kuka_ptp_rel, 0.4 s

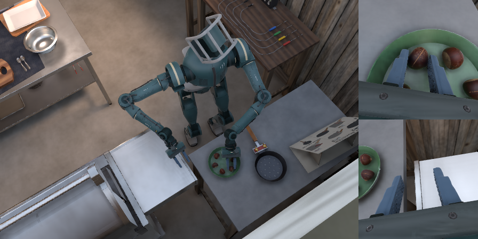R joints 79 87 -89 119 56 -32 -144, 513 -352 1018, 79 20 -58, 25 -97 -1, 46. L joints 75 4 -92 72 -147 55 67, 620 -90 924, 70 -25 -67, -32 -95 1, 30. Torso joints 416. Base. Camera 1058 -484 2849, -40 10 -91, 37 93 -6

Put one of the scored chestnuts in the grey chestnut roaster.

R: PTP_REL {A1 0.06, A2 -0.07, A3 0.04, A4 -0.03, A5 0.11, A6 -0.12, A7 -0.06}
L: PTP_REL {A1 5.84, A2 2.44, A3 1.60, A4 4.15, A5 6.08, A6 4.43, A7 -1.88}
L: GRIP(0.0)
